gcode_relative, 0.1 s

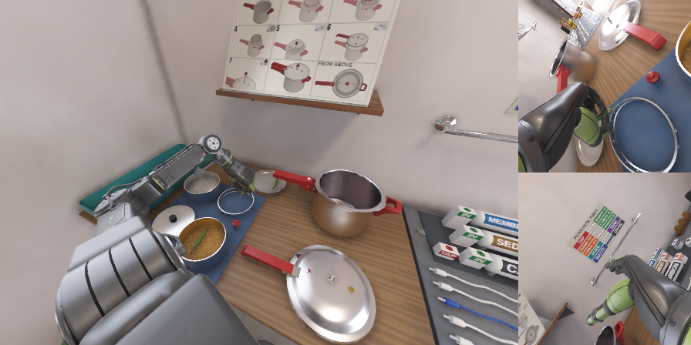R 456 -203 374, 59 79 16, 79 -61 10, 96, tips 15 -12 123, 21 106 124, 4 106 125, -13 107 122, -28 104 102. L 399 434 85, 21 7 -97, -30 95 1, 0, tips 18 -35 106, 19 -57 108, 7 -44 67, -10 -42 60, -22 -41 55. Base. Head 43 38. Camera 83 61 553, 57 54 -61, 69 -73 0

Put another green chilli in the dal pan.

T2 G91 G1 X-22.3 Y-3.7 Z2.5 A0.0 B0.0 C0.0 S0.0
